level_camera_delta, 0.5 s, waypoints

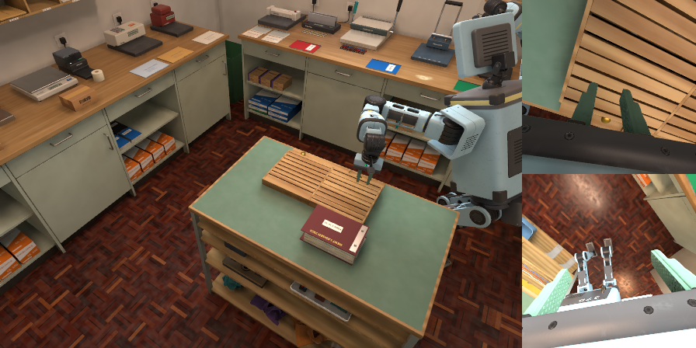R 1069 731 1653, 0 100 0, 90 0 44, 110. L 442 1042 1055, 0 100 -1, -92 0 39, 32. Base. Camera 1166, 0 69 72, 100 0 0

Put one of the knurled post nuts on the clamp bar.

R500500500500500500500 L525535610500492500500 B500500500
